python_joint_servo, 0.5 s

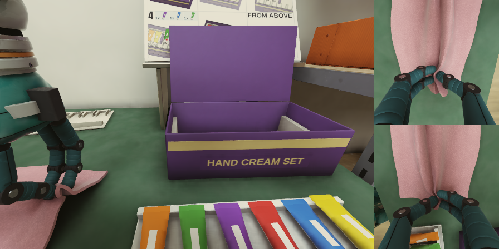R joints 101 -11 -75 71 84 -84 80, 260 259 54, -1 4 -100, 93 37 1, 0, tips 0 -6 141, 12 9 145, -12 11 145. L joints 56 129 -81 143 -88 47 -130, 189 420 55, 1 -5 -100, -93 -37 1, 0, tips 0 7 142, 12 -9 145, -12 -11 145. Torso joints 479. Base. Head 23 25. Camera 193 35 215, 84 35 -42, 39 -92 0
right.servo_j([1.771, -0.192, -1.316, 1.243, 1.468, -1.471, 1.394])
right.gripper.move(0.000)
right.move_thumb(0.000, -0.006, 0.141)
right.move_index(0.012, 0.009, 0.145)
right.move_middle(-0.012, 0.011, 0.145)
left.servo_j([0.969, 2.247, -1.421, 2.498, -1.533, 0.825, -2.269])
left.gripper.move(0.000)
left.move_thumb(0.000, 0.007, 0.142)
left.move_index(0.012, -0.009, 0.145)
left.move_middle(-0.012, -0.011, 0.145)
torso.move(0.479)
base.move(0.000, 0.000, 0.000)
head.move(0.397, 0.438)

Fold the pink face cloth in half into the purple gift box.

right.servo_j([1.798, -0.180, -1.283, 1.256, 1.486, -1.499, 1.400])
right.move_thumb(0.000, 0.012, 0.132)
right.move_index(0.012, -0.008, 0.137)
right.move_middle(-0.012, -0.006, 0.137)
left.servo_j([1.011, 2.293, -1.399, 2.508, -1.457, 0.872, -2.317])
left.move_thumb(0.000, -0.011, 0.132)
left.move_index(0.012, 0.009, 0.137)
left.move_middle(-0.012, 0.005, 0.138)
head.move(0.399, 0.437)
